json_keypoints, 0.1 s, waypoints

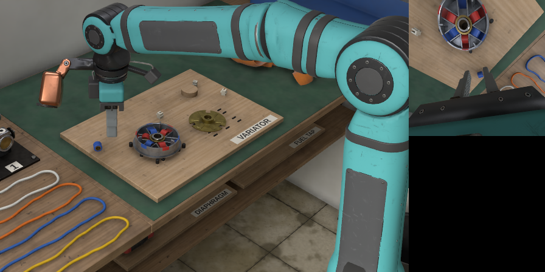R 659 26 71, 0 0 -100, -72 69 0, 29. Camera -175 846 893, 48 -66 -58, -78 -63 7
{"arm": {"points": [659.0, 25.7, 191.3, 676.6, 8.7, 71.3, 641.3, 42.3, 71.3]}}

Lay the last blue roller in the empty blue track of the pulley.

{"arm": {"points": [676.8, 46.8, 183.2, 695.6, 31.4, 63.2, 658.0, 62.4, 63.2]}}
